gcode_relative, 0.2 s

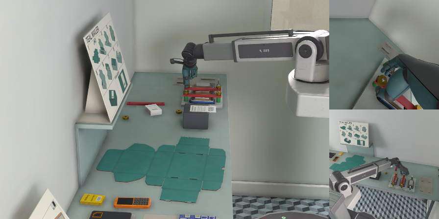R 623 -395 69, 0 0 -100, 15 -99 0, 40, tips 15 20 122, 24 75 123, 6 75 123, -8 31 78, -18 32 70. Base. Camera 250 2149 941, 17 -91 -37, -98 -19 0

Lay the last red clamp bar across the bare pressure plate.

G91 G1 X2.2 Y1.4 Z19.0 A0.0 B0.0 C0.0 S37.9
M100 (thumb) 0.2 1.1 0.0
M100 (index) 0.1 -3.3 -0.1
M100 (middle) 0.0 -2.8 0.0
